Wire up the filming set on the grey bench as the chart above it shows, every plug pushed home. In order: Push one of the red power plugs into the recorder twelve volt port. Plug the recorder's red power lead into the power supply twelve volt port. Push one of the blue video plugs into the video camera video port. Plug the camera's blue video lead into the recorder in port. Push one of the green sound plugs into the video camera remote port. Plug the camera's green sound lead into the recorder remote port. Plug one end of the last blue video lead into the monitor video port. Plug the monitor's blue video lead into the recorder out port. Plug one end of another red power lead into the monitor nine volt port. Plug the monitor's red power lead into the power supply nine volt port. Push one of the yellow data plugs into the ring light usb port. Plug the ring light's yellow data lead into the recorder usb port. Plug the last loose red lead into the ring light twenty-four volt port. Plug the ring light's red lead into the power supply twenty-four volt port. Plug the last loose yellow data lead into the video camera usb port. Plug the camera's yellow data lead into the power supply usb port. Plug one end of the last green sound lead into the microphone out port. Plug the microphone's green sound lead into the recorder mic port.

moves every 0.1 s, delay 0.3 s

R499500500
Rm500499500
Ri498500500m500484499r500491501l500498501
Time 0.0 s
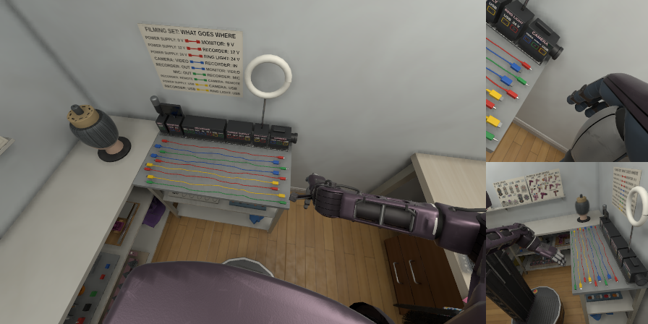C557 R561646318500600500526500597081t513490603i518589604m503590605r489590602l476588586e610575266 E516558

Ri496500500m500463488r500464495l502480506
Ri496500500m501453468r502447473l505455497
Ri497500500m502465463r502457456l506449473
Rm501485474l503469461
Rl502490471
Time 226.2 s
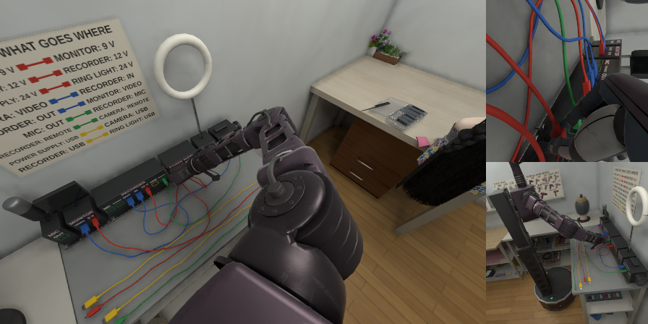C552 R442656356454577544429498430002t513530605i513551606m505537556r492535550l482534545e525577343 E441552

R498499502
Ri500493498
R499499501500500500500t499511497i500492498
Rt500512496i501490497m500500499r500500499l501500499
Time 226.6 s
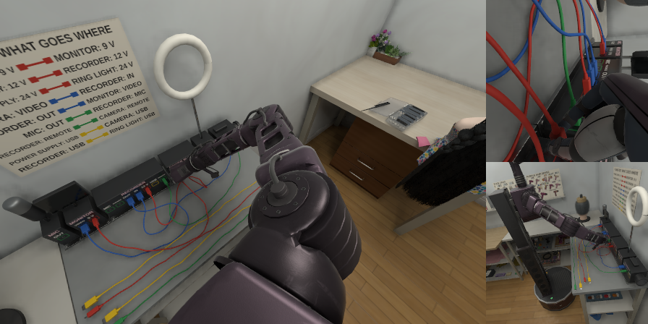C552 R441656357454578543430498429002t513529605i514550606m505537556r492535550l482534545e523576343 E441552

Rt500512496i502488496r500501498l501501498
R499500500t499513495i502486495m500500498
R498500501t500520492i503479491m500500499
R497500502t502529486i505471485
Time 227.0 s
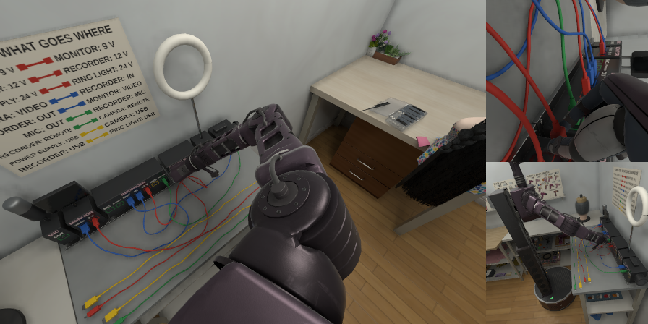C552 R441656357454578543430498428001t513530605i513551606m505537556r492535550l482534545e523576343 E441552

R496499503t502531485i504470484m500500499
R495499503t503531485r500500499
R495499504l500500499
hold
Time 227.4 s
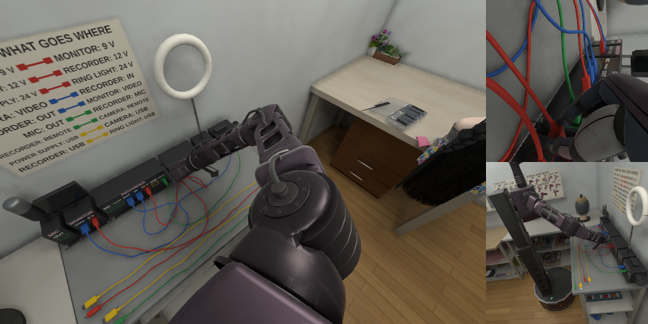C552 R441656358454578543430498429000t513531605i518550606m505537554r492536548l482535544e522576343 E441552

hold
hold
R498500501
R499500499t501524489i503477489
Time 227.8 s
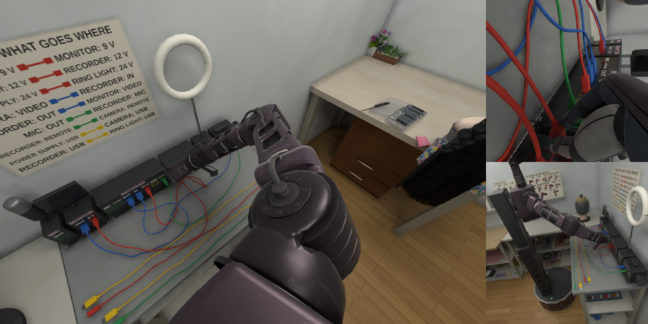C552 R440656359454578543430498428000t513531605i514550606m505537553r492536547l482535543e521576344 E441552

R499500498t500508497i501492497
Rt500499500i500501500
Rt500497500i499503500
Rt500496500i499505500
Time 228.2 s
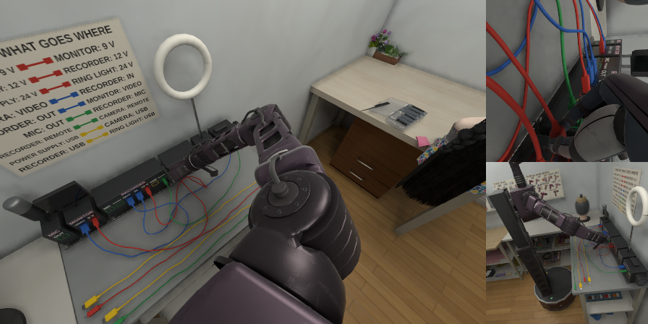C552 R440656358454578543430498429000t513531605i514550606m505537553r492536547l482535543e522576343 E441552

Rt500494499i499505499m500500502r500500503l500500502
Rt500496499i499502499m500499506r500499503l500499502
Rt500498500m500500505r500498506l500498505
Ri500498500m500500502r500500503l500499503
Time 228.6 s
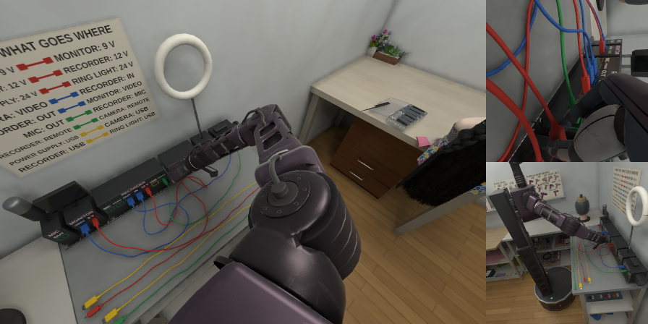C552 R440656358454578543430498429005t513528605i514553606m505537553r492536547l482535543e522576343 E441552

Rt500501500m500500502r500500503
Rm500500502r500500502l500500501
R502500496500501501500r500499503l500500501
R505501492500503501500m500500502r500500502l500500501
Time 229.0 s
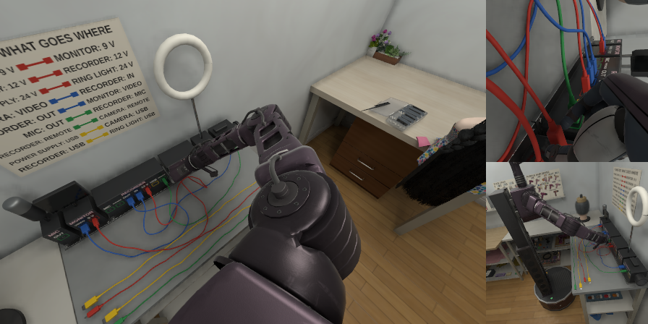C552 R440656358454578543430498429010t513523605i513556605m505537558r492534552l482533546e522576343 E441552

R506501491500504501500m500500502r500500501l501500502
R506501491501504501500
Rm500500502
R501500497m500500501
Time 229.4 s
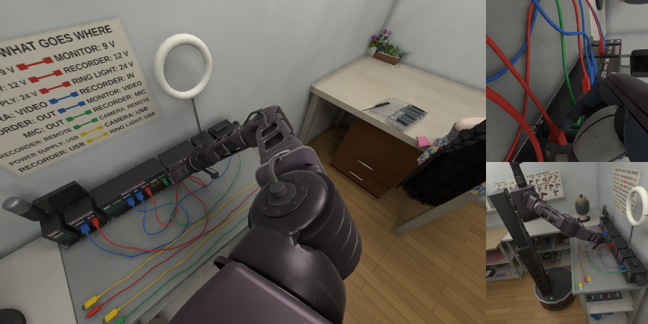C552 R441656356454577544429498430008t513524604i513554605m505537560r492534555l482533548e524577343 E441552

hold
hold
hold
Rt500505500i500496500
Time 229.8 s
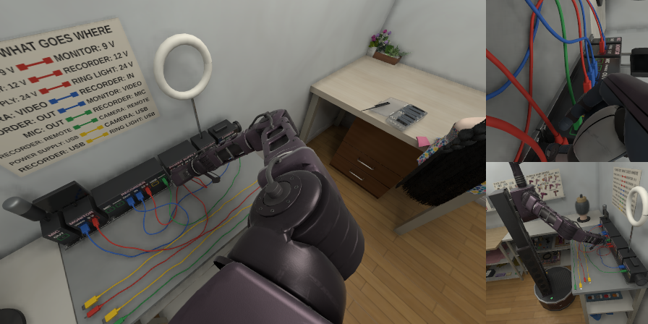C552 R443657354455577546426498433008t513525604i513554605m505536562r492534555l482533550e527579342 E441552

hold
Ri500496500
Rt499504500i500496500
Rt499504500i500496500
Rt500504500i501496500
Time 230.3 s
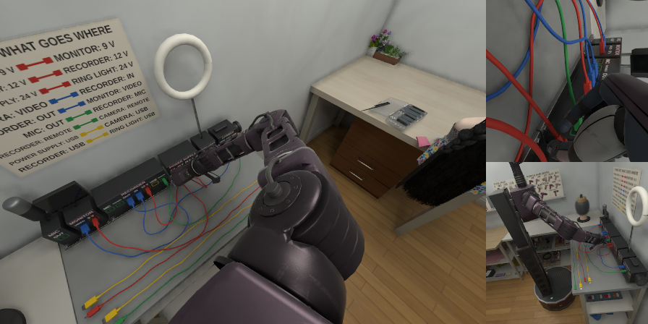C552 R443657354455577546426498432004t513528604i513551605m505536562r492534555l482533550e527579342 E441552

Rt500505500i500495500
Rt500503499i500497499
Rt501511496i502490496m500500498r500500499l500500499
Rt501510497i502490497m500500497r500500497l500500498
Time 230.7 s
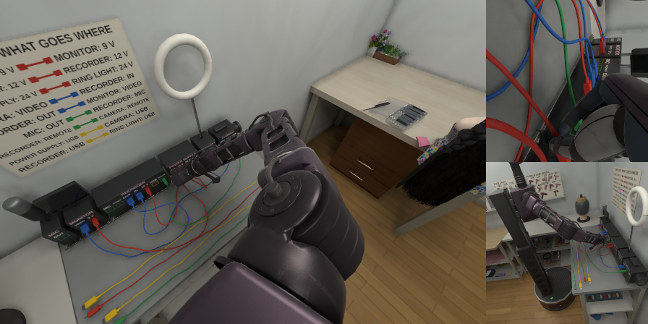C552 R443657354455577546426498432000t513531605i513548606m505536562r492534555l482533550e527579342 E441552

hold
R500499499m500500498l500500498
Rm500500498r500501498
Rt501510497
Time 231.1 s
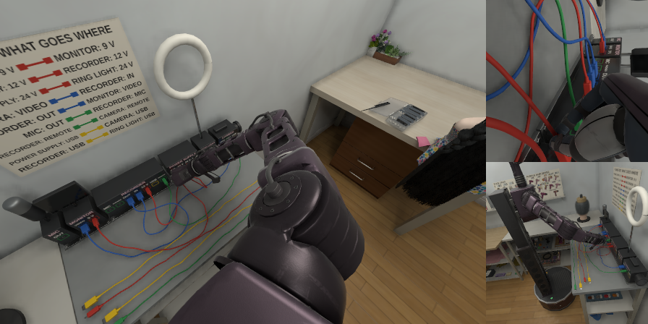C552 R443657354455577546426498432000t513533605i514546606m505536560r492534553l482533548e527579342 E441552

R499499500
R499498500
R498498501
R498498502t500508497i501492497m500500499l500501499
R497499503t500510496i501491496r500500499
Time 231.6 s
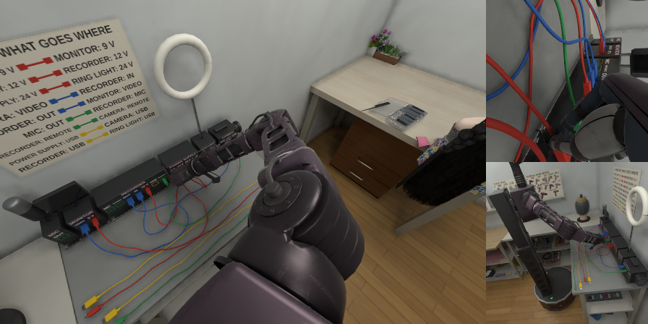C552 R443657354455576546426498432000t513535605i514544606m505536558r492535551l482533547e527579342 E441552

R496499504t500511496i501490496m500501498l500501499
R495499505t500512495i501489495r499500498l500500499
R494499507t500513495i502487495m500501498l500500498
R494500508t501515494i503486494m500500498r500501498
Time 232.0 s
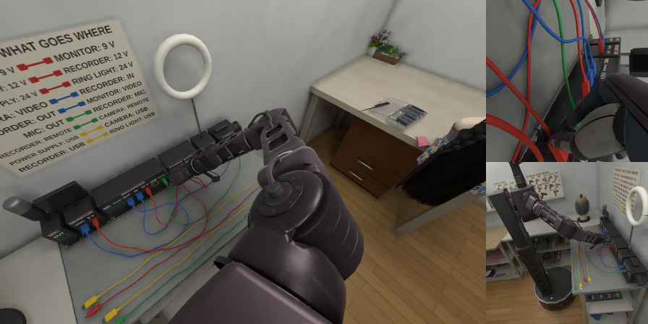C552 R442656355455577546427497432000t514535604i514543605m505537557r492535551l482534546e526578343 E441552

R493500510m500500498l500501498
R492500511r500501498
R491499512m500500499
R491500513
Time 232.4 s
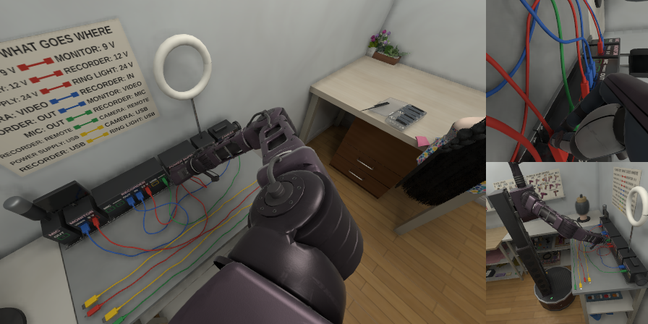C552 R441656356455577545427497432000t514535604i514543605m505538554r492535549l482534544e525578343 E441552

R492500513
hold
hold
R495500509
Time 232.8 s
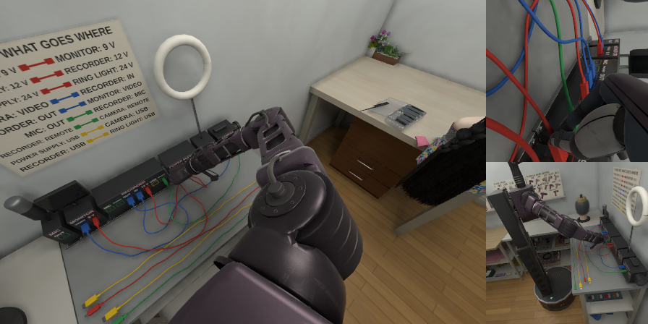C552 R441656356455577545427497431000t514536604i514543605m505537553r492536547l482535543e523578344 E441552

R497500505i502485493
R500500501
R501500498
R501500496t498509496i499491496m500500502r500500501l500500501
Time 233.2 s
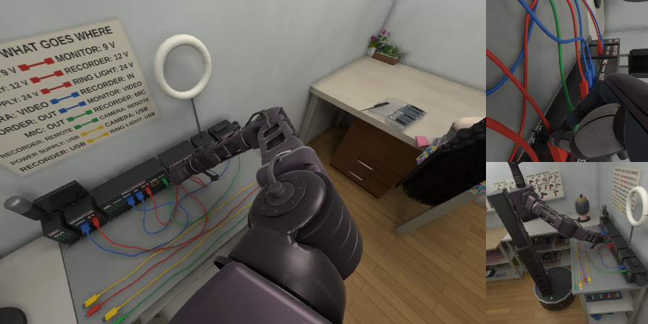C552 R441656356455577545427497432000t515536604i514543605m505537553r491536547l482535543e524578344 E441552

Rt498497499i497502499m500500505r500498505l500499502
Rt499489500i497510500l501498506
Ri499510500m500500504r500499506l501499504
Rt500492501m500501503
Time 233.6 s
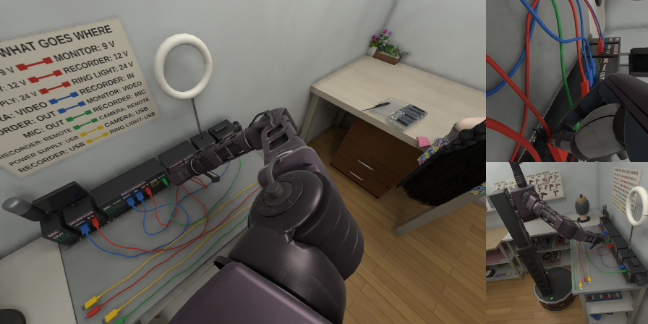C552 R442656354455577546426498432000t513536604i515543605m505537554r492536548l481535543e527578342 E441552

Rm500500502r500499502l500500501
Rm500500502r500500501l500500501
Rr500500501l500500501
Rl500500501
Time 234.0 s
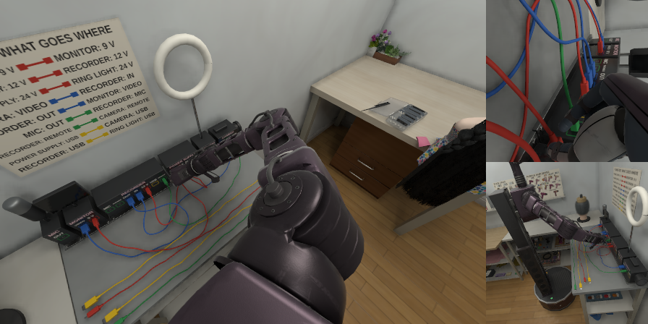C552 R442656354455576546426498432006t512526604i513552605m505538559r492534554l482534548e527578342 E441552

Rm500499501
hold
hold
R500502500
R501504501
R501503500
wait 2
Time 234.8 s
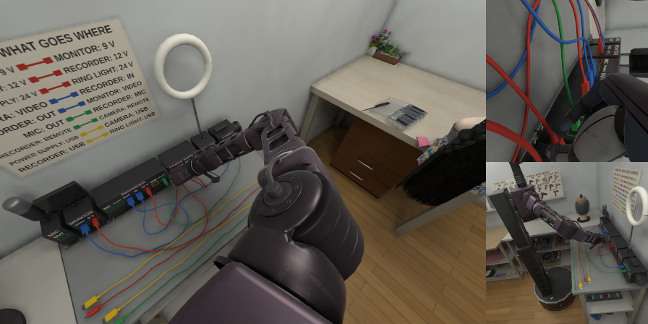C552 R442656354455577546426498432008t513524605i513554605m505537562r492534555l482533549e527578342 E441552

Rt500506500i500496501l501499501
R500500500
Rt500506500i501494500
Rt500506499i501492499
Rt500505499i501493499
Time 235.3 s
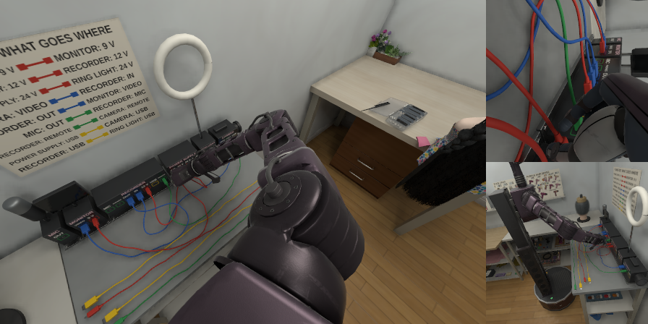C552 R443657354455577546426498432005t513527605i513552606m505537562r492534555l482533550e527579342 E441552

Rt500503500i500498500
Rt500507498i501492497l500500499
Rt501513496i502486495m500500497r500500497l500500498
Rt501517494i503482493
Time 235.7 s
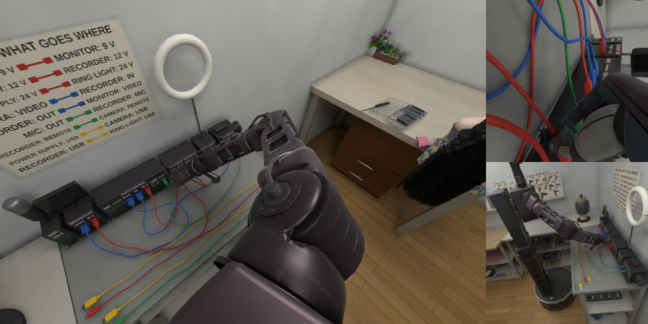C552 R443657355455577546426498432000t513531605i513547606m505537562r492534555l483533550e527579342 E441552

Rl501500498
R499499500t501511496i502489496m500500497r500500498l501500498
Rt500508498i499491497r500500498
R498498500t500509497i499490496m500500497r500500498l500500498
R498498501m500500497r500500498
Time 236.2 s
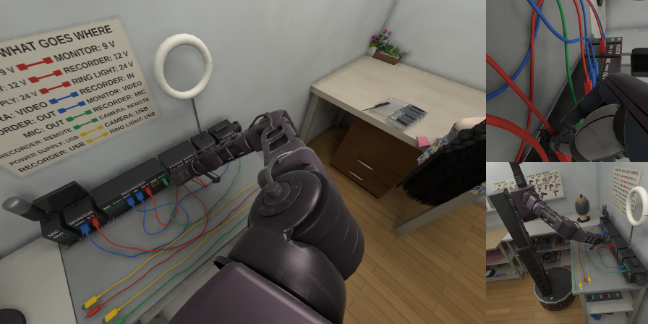C552 R443657355455577546426498432000t513533605i516546606m505537559r492534553l482533548e527579342 E441552

R498498502r500501498l500501499
R498498502t499510496i502490496l500501499
Rt499511496i502488496
R498499502t499512495i502487495r500501499l500501499
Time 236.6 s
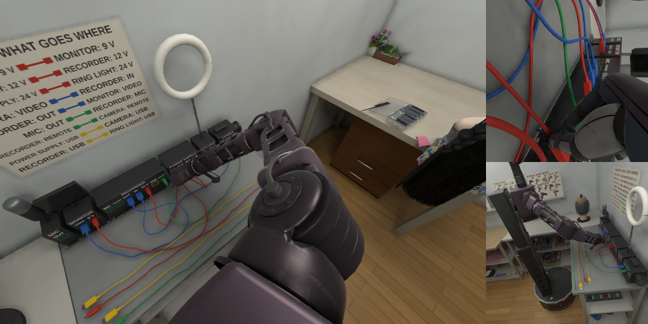C552 R442657355455577546426498432000t514534605i514544606m506537556r492534551l483533546e527579342 E441552

Rt499513495i502486494m500501500
Rt500514494i503485493m500501499l500501499
Rt500516494i503484493r499501499
R499499501t500515494i503485493r499501498l500500499
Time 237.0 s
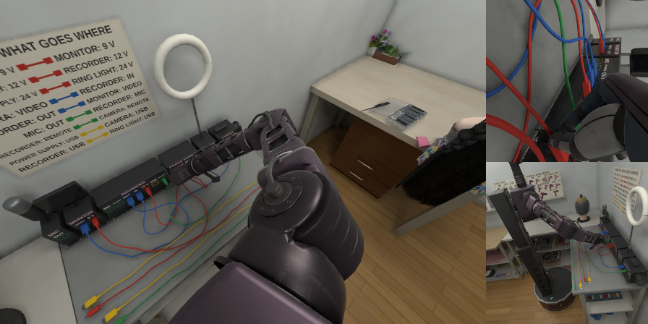C552 R442657355455577546426498432000t515535604i514544606m506537554r492535549l482534545e527578342 E441552

R499499500
R500500499t499512495i502487495r500500499
Rt499503498i501496498m500499503r500499503l501499502
Rt498494500i499506500m500500505r501497505l501499505
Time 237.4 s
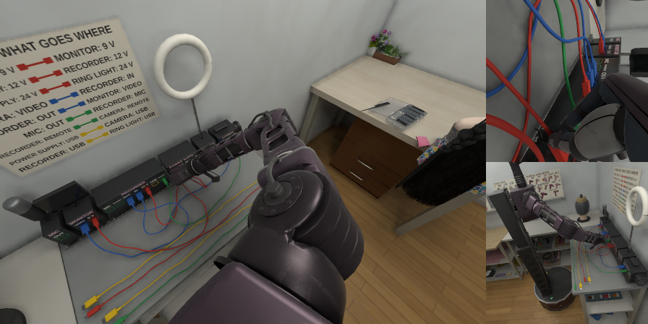C552 R442656355455577546426498432000t515534605i514544606m506538554r491536548l482535543e527578342 E441552

Rt498490500i499510500m500498507r500499504l500499506
Rt498489500i499511500m500498504r500500502l500499504
Rt497491500m500499503r500500502
Rt498496500i499502500l500500501
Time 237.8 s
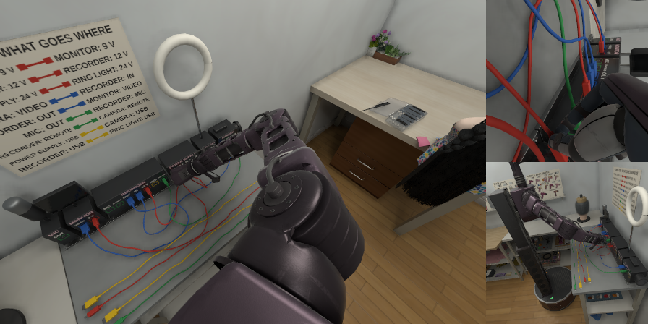C552 R442656355455577546426498432000t515532604i514546605m506537557r492534551l482533547e527579342 E441552

Rt499500500r500500502
Rt500502500i500499500m500501501r500500502
hold
hold
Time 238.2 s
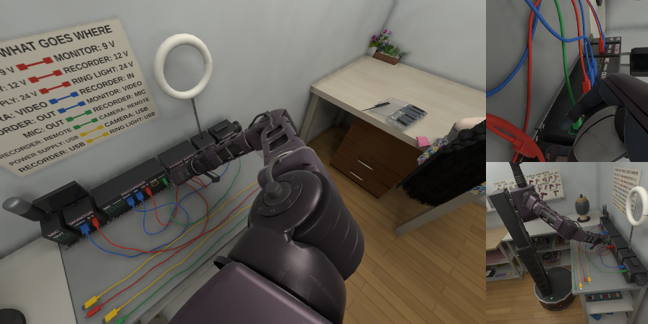C552 R442657355455577546426498432010t512522604i513555605m506536561r492534553l482533550e527579342 E441552

hold
R499500500
R498500502
R496500503
R496501504
R496501503
hold
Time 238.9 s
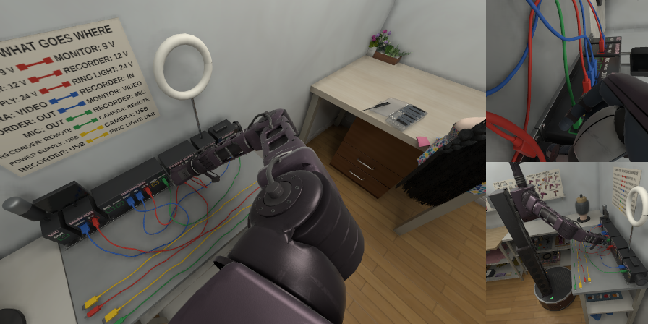C552 R442657355455577546426498432009t512524604i513554605m506536562r492534555l482533550e526579342 E441552

hold
hold
Rt500504500i500496500
hold
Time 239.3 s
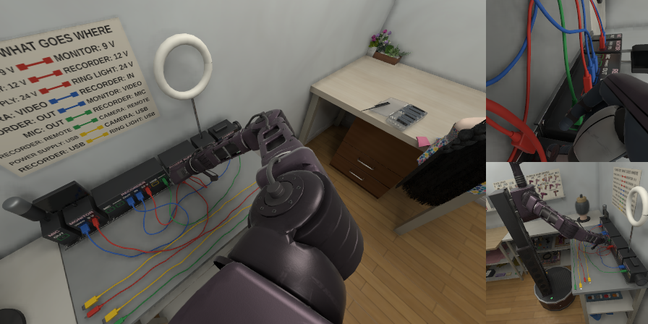C552 R441657357455577546426498432008t512524604i513554605m506536562r492534555l482533550e525579342 E441552

Rt500504500i500495500
Rt500504500i500495500
Rt500504500i500495500
Rt500504500i500495500
R500499499t500504500i501495500
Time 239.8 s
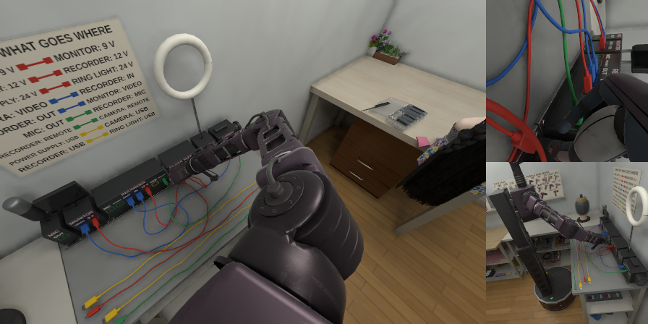C552 R441657357455577546426498432002t512528604i513550605m506537562r492534555l482533550e525579342 E441552

Rt500504500
Rt500504500i500497499
Rt501503499i501494498
Rt501508497i502490496m500500498r500500499l501500498
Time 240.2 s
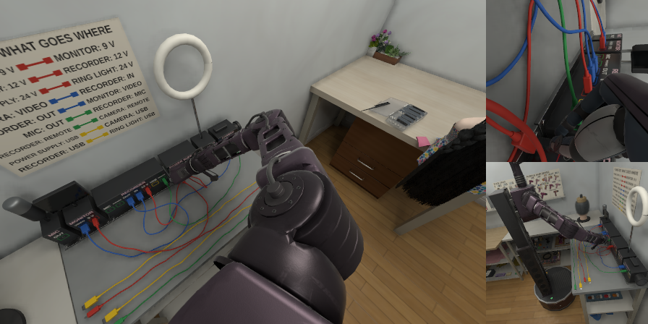C552 R441657357455577546426498432000t512533604i514545606m506537562r492534555l482533550e525579342 E441552

Rt501505498i501494498m500500497r500500497
hold
Rm500500497l500500498
Rr500501498
R500499500t500504498l500501499
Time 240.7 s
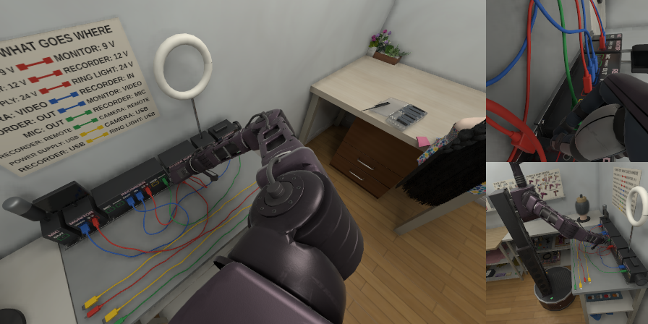C552 R441657357455577546426498432000t513534604i515542605m506537561r492534554l482533549e525579342 E441552

R499498500
R499498501
R499498500t501504499
R499498500i501496499
Rt501504499
R500498500
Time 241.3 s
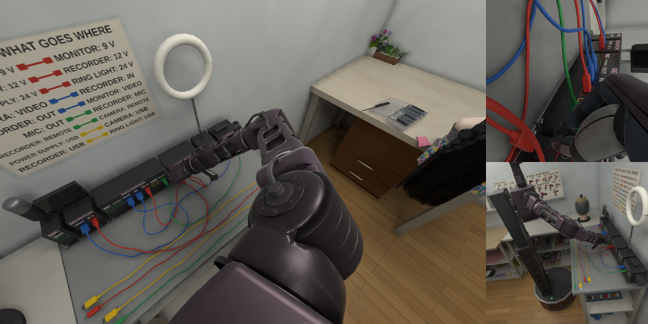C552 R441657357455577546426498432000t512534604i514542605m506537558r492535551l482534546e524579342 E441552

hold
hold
hold
R505495494
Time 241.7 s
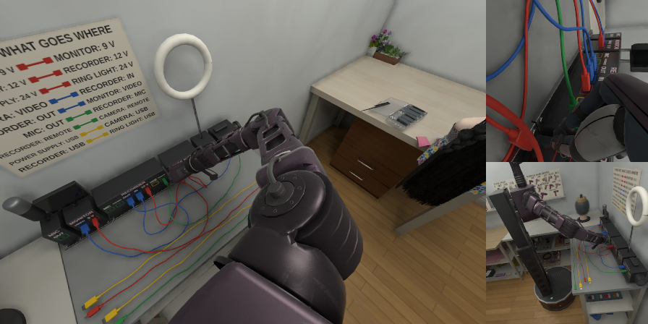C552 R440656357455577546426498432000t512533604i515542605m506537558r492535551l482534546e524578342 E441552

R512491488t500503499
R517488484500502500500t500499499i500501500m500500501r500500501
R520488483499505500500t500493500i499509501m500500503r500499502l500500501
R524489481499509501500t500489500i498515501m500500504r500499504
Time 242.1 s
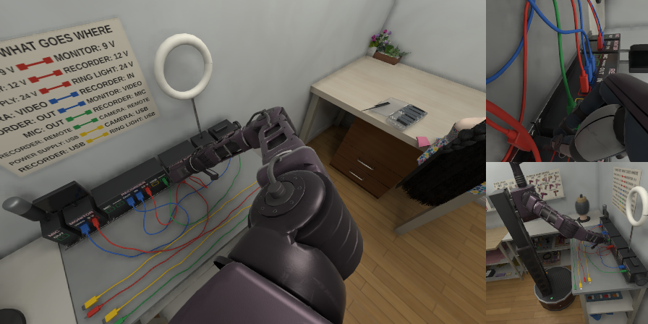C552 R442655356455577546426498432000t512533604i515542605m506537558r492535551l482534546e526578342 E441552

R527491480500513500500m500500504l500500501
R529492481500516500500i499509499l500500501
R528492482500517500500t500498500l500500501
R524493485501515501500l500500501
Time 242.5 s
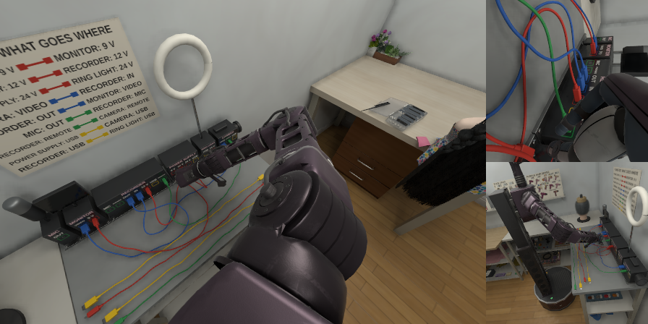C552 R451651349460577550420497440006t512525604i513551607m506536561r492534554l482534547e538576342 E441552

R517495488501511501500
R509498493500506500500t500501500
Rl500499501
hold
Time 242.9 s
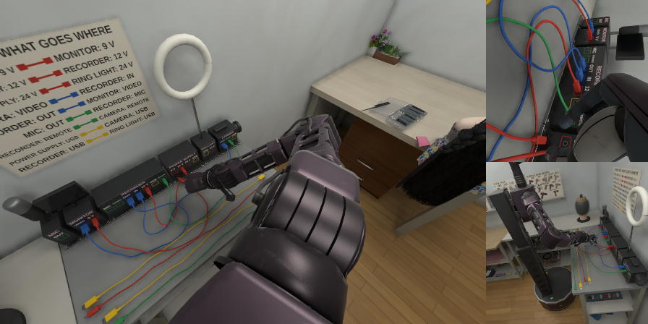C552 R462648343471577557410497457012t512522604i513557606m506537563r492534555l482534548e551578337 E441552

R499500499
hold
R500505498500498500500t500502500i500496499
R501514495500494500500t501506499i501492498m500500498r500500499l501500499
R501522494500492500500t500501500i500498500m499500500r499500500l501500500
